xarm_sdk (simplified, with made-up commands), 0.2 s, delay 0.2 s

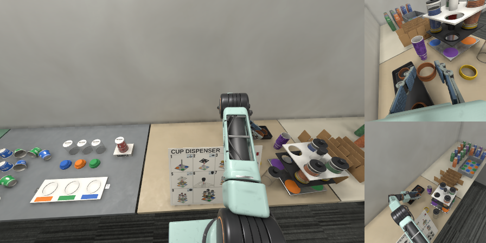R 563 -380 115, -29 -80 -53, -94 35 0, 58. Base. Camera 2 130 774, 72 -4 -69, -6 -100 0
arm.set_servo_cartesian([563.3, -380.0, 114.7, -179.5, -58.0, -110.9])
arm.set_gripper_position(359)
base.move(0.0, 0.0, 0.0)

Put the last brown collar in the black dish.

arm.set_servo_cartesian([628.8, -393.2, 89.8, -179.5, -53.8, -95.7])
arm.set_gripper_position(325)
base.move(0.0, -0.1, 0.0)
